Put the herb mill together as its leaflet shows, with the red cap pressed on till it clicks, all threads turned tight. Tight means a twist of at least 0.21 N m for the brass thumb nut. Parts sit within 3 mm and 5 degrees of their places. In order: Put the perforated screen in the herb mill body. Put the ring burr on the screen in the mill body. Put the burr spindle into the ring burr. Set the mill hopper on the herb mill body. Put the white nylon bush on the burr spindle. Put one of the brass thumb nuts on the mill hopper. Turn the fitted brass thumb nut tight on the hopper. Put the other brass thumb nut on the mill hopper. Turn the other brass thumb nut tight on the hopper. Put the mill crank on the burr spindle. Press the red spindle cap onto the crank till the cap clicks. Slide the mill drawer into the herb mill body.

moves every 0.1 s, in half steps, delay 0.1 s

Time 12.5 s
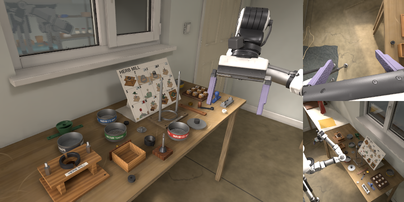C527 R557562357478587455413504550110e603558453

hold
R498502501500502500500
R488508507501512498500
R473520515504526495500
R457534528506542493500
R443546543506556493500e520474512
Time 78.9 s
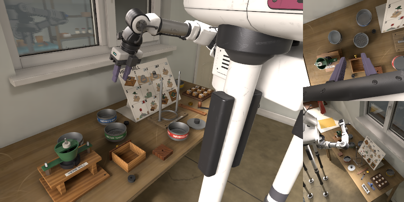C527 R477570430469593517572511568040e577534453

R574500586493532496500
R574500586493532496500
R576500587493534496500
R576502585492534498500e557518480
R574502584492532498500
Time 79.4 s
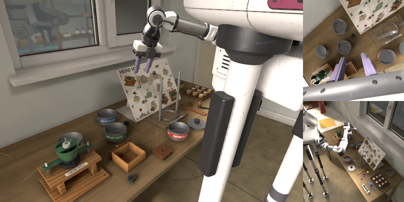C527 R497569454477596518590513542040e597538448

R574500584493532496500
R574500584493532496500
R574500584494532498500
R574500584494534498500
R574502584495534496500
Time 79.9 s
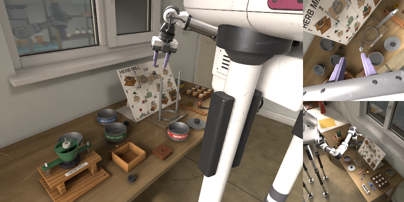C527 R518569477484597517598514512040e609541442

R573502584495532496500
R573502584492532498500e505502497
R574506584492534498500e502506501
R573512584494534498500e497506503
R571520581494532498500
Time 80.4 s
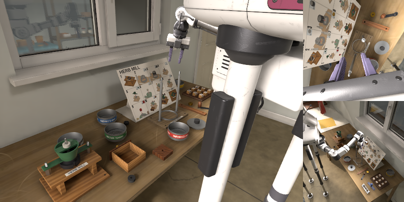C527 R539570500491599514597512479040e612541441

R570530579494532498500
R564544576494534498500
R560558570495534496500
R550576559495532496500
R537592545494532498500
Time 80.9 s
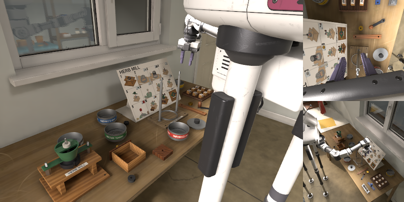C527 R558579521496599510586508449040e609544444

R522604527494534498500
R509610513494534498500
R501612504496532499500
R500610500496532499500
R499606496494532500500
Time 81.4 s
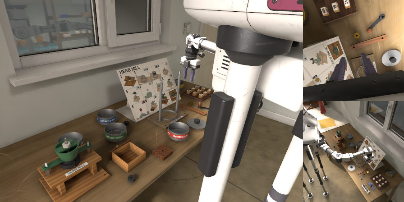C527 R564607528499600504566504425040e607557447

R499598498494530500500
R499582498496522499500
R501562498498514499500
R500536500500508500500
R500514500
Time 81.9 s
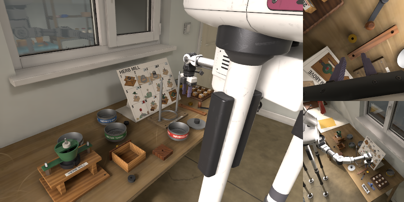C527 R564632527500600500546500411040e605569448

hold
hold
hold
R525518509
R545536516
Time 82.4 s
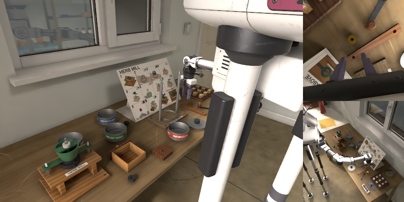C527 R564634528500600500545500411040e605570448

R542548513
R526550509
R515546506
R507534504
R503520503
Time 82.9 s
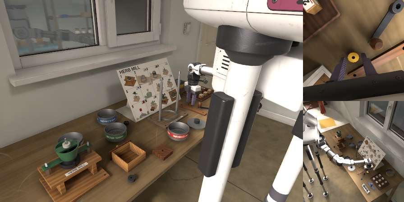C527 R573646531500600500545500411040e605575447

R502508501
R500502500
hold
hold
R500500500500500500460
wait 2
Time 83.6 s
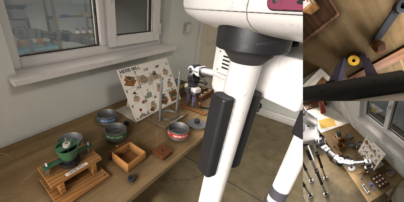C527 R573648531500600500545500411040e604577447

hold
hold
hold
R500486500500498500500
R500462500500496500500e504490501
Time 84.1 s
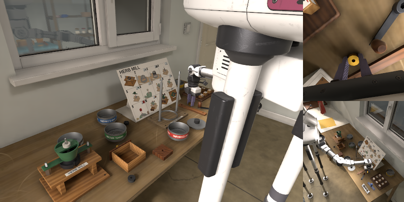C527 R573648531500600500545500411026e604577447

R500440500500486500500
R500432500500472500500
R502428501500464500500
R500426500500462500500
R500426500500462500500
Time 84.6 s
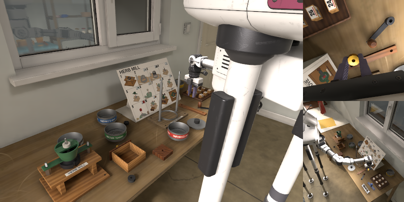C527 R573631531500600501564500423026e606570447

R502428501498462499500
R500428500498462501500
R498428499499462502500
R500428494500462500500
R499428487500462500500
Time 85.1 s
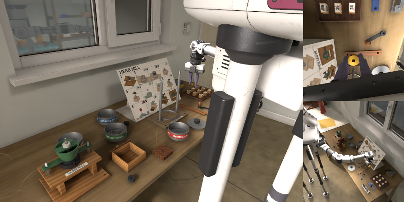C527 R573611531500600500587500451026e606560447

R496434476500462500500
R493440463500462500500
R491454450500462500500
R490476439499462502500
R482490435499462502500
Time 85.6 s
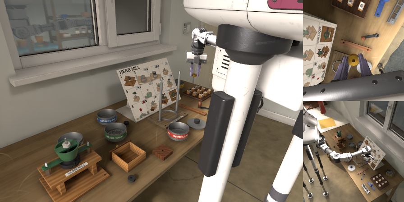C527 R571596521501600500599500486026e612551443

R474498435500462500500
R466502435498462499500
R461502438498462501500
R458502441499462502500
R456502442500462500500
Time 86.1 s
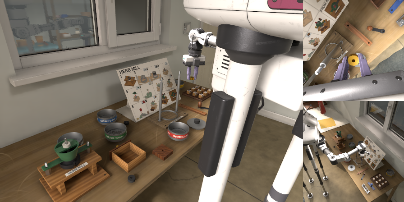C527 R563595503500600500598500522026e621552437

R454500442500462500500e505510497
R456500442498462501500
R455500444498462501500
R453500446500462500500e496482501
R453500446500462500500e494470500
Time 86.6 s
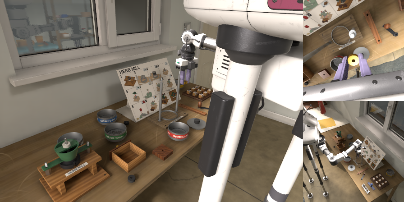C527 R550596488500600500583500556026e622553436

R453500444500462500500e493480502
R453500446499462502500
R453498446499460502500
R451500445500462500500
R451500445500462500500
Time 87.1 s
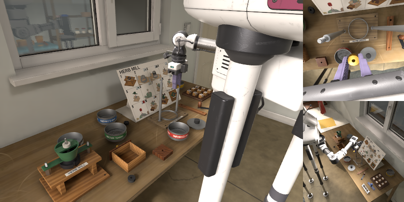C527 R537596473500600500557500582026e620549437

R450500447498462499500
R452500448498462499500
R452500448500462500500
R450498447499462502500
R450498447499462502500
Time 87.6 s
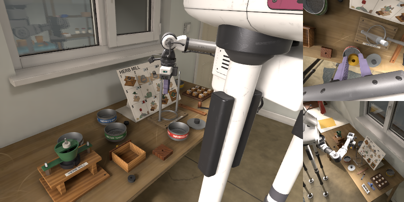C527 R523596458501600500524500597026e612549443

R450500447500462500500
R450500447500462500500
R450500447500462500500
R452500448500462500500
R450500447500462500500
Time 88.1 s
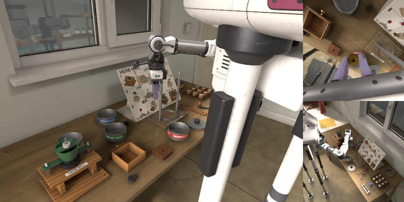C527 R510596443501600501488500599026e600548449

R450498447498462501500
R450500447498462501500e437506520
R450500447500462500500e435504520
R450500447500462500500e429502516
R450500449500462500500e428504514
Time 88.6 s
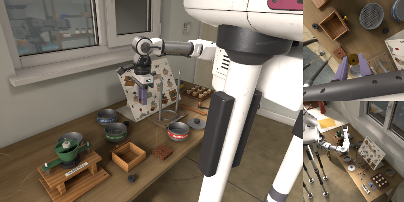C527 R496596429500600500453500588026e583548455

R450500449500462500500e427504511
R450500449500462500500e428500507
R448500447499462502500e427500503
R448500447499462502500e424498498
R450498449500462500500
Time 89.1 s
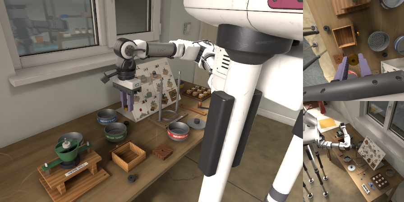C527 R482596415500600500425500566026e562549457

R450498449500462500500
R448500449500462500500
R447500450500462500500
R449500451499462502500
R447500450498462501500
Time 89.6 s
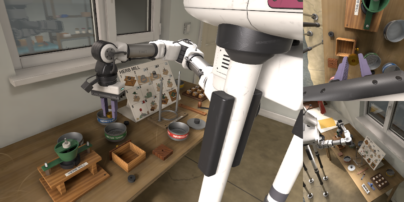C527 R467596401501600501406501535026e541548454

R447500450498462499500
R447500450500462500500
R447500450499462502500
R447498450499462502500
R447500452500462500500
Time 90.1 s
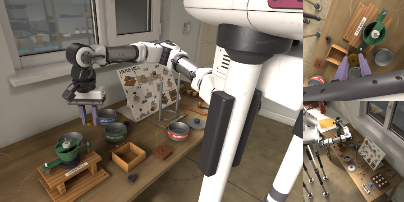C527 R453596388501600500400501499026e521548447

R444500454500462500500
R442500455499462502500
R441498457499462502500
R440498461500462500500
R438500469500462500500
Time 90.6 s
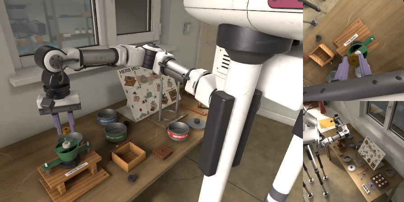C527 R437595375501600500407501463026e505549436

R434502476499460502500
R432508482499462502500
R438522485500462500500
R455526490500470500500
R478514496499486502500
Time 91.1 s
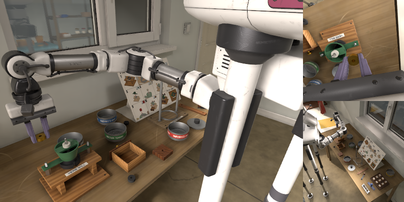C527 R419598370501600500426501432026e492551423

hold
hold
hold
R498530499500484500500e498526501
R497560497500470500500e496542501
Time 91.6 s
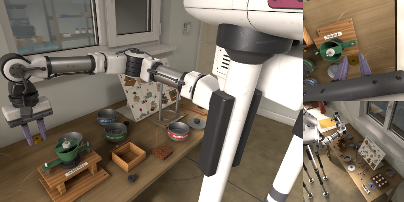C527 R418600370500600500430500429026e491552421

R499568498500472500500e498536501
R500556500500480500500
R500534500500490500500
R500514500
hold
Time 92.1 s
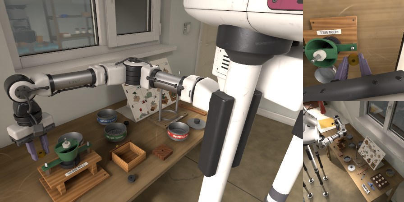C527 R417614369500600500444500417026e490560421

hold
hold
R510506492499500502500
R521510485501500502500
R518512488
R508510492
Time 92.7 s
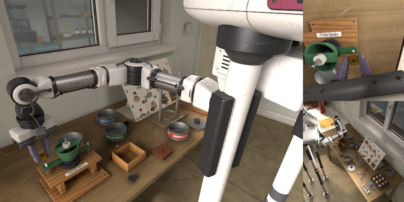C527 R420615368499600501444500417026e491561422

R503508497
hold
hold
R500500500
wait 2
R500506500
R501512502
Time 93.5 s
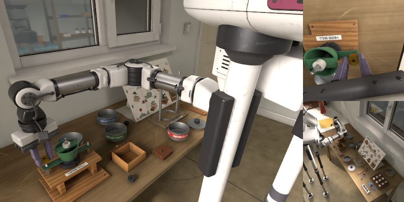C527 R421617367499600501444500417026e491562423

R501512502
R500512500
R500510500
R500508500
R500504500
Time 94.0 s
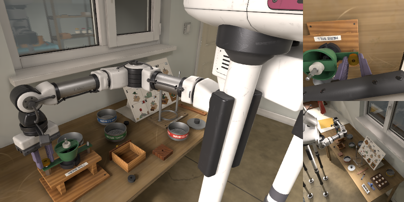C527 R421620367499600501444500417026e491563423

hold
hold
R500502500502544501500
R500502500502586501500
R500502500500602500500
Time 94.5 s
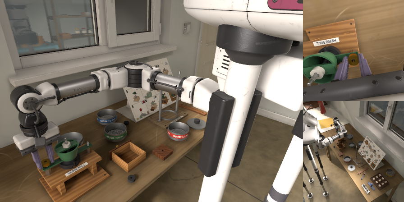C527 R421620367499600501427500431026e491563423

R500502500500602500500
R500502500500604500500
R500502500500604500500e498506499
R500502500502604501500
R500502500502602501500
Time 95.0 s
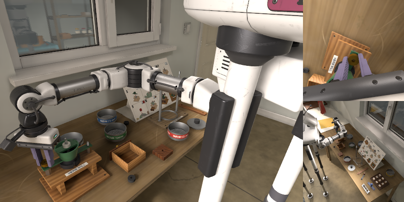C527 R421620367500600501402500522026e491563423

R500502500501602502500
R500502500501604502500
R500502500502604501500e500506500
R500502500502604501500
R500502500501604502500
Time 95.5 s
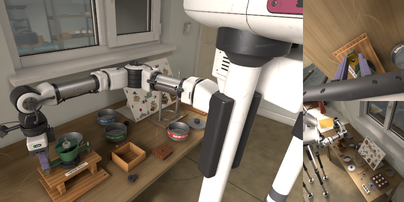C527 R421620367500600501463499593026e491564423

R500502500501602502500
R500502500502602501500
R500502500502604501500
R500502500502604501500
R500502500502604501500
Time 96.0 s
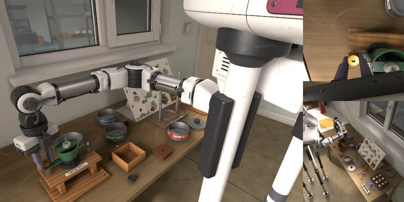C527 R421621367500600501556500583026e491563423

R500502500502604501500
R500502500502602501500
R500502500502602501500
R500502500502604501500
R500502500502604501500
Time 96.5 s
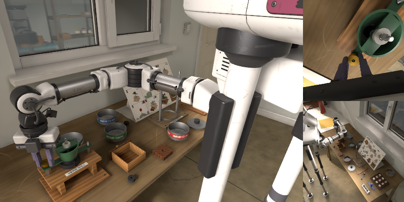C527 R421621367500600501600500500026e491563423

R500502500502596501500
R500502500502560501500
Re502524501
Re501524502
R502502501500500500500
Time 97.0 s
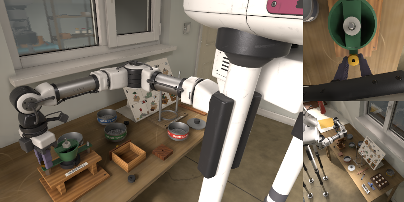C527 R421621367500600501584501447026e491563422

hold
R500502500500500500510
R500502500500500500508
hold
hold
hold
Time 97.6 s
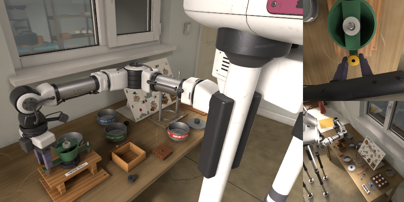C527 R421621367500600501584501446035e491564422

hold
R500500500500492500500
R500500500500456500500
R500500500500416500500
R500500500500400500500
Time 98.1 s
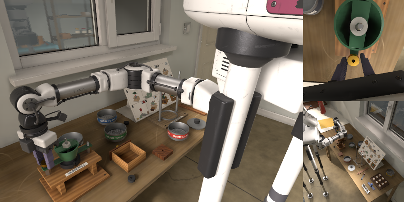C527 R421621367500600501594501467034e491564423

R500500500500398500500
R500500500500396500500
R500500500500396500500
R500500500501396498500
R500498500501396498500
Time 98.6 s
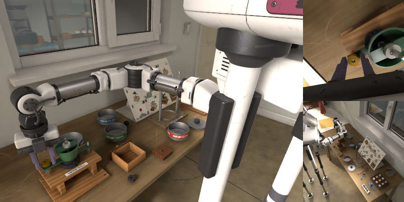C527 R421621367499600501581500559034e491564423

R500498500498396499500
R500500500498396499500
R500500500500396500500
R500500500500396500500
R500500500501396498500
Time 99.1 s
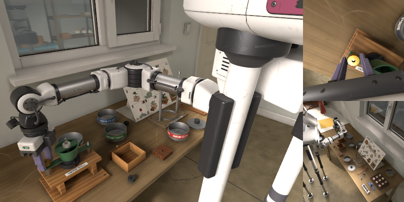C527 R421621367499600501495499600034e491563423

R499500502501396498500e498508499
R500500500500396500500
R500500500498398499500
R500500500500398500500
R500500500500396500500
